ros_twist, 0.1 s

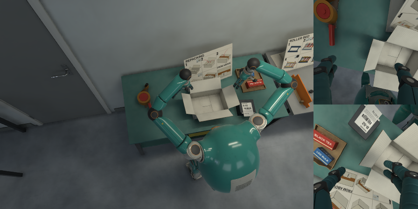R 393 -303 273, 0 1 -100, -41 91 1, 86, tips 0 -55 146, 12 48 147, -12 48 147. L 476 117 297, 0 0 -100, 0 -100 0, 126, tips 0 75 145, 12 -74 147, -12 -74 147. Base. Camera -67 490 1595, 37 -12 -92, -38 -93 -3

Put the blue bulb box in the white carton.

right_twist: {linear: {x: 0.096, y: -0.204, z: -0.073}, angular: {x: 0.01, y: 0.00, z: 0.62}}
right_gripper: {position: 0.077}
right_thumb: {thumb_x: 0.000, thumb_y: 0.024, thumb_z: 0.000}
right_index: {index_x: 0.000, index_y: 0.000, index_z: 0.000}
right_middle: {middle_x: 0.000, middle_y: 0.000, middle_z: 0.000}
left_twist: {linear: {x: 0.000, y: 0.000, z: 0.000}, angular: {x: 0.00, y: 0.00, z: 0.00}}
left_gripper: {position: 0.126}
left_thumb: {thumb_x: 0.000, thumb_y: 0.000, thumb_z: 0.000}
left_index: {index_x: 0.000, index_y: 0.000, index_z: 0.000}
left_middle: {middle_x: 0.000, middle_y: 0.000, middle_z: 0.000}
cmd_vel: {linear: {x: 0.000, y: 0.000}, angular: {z: 0.00}}
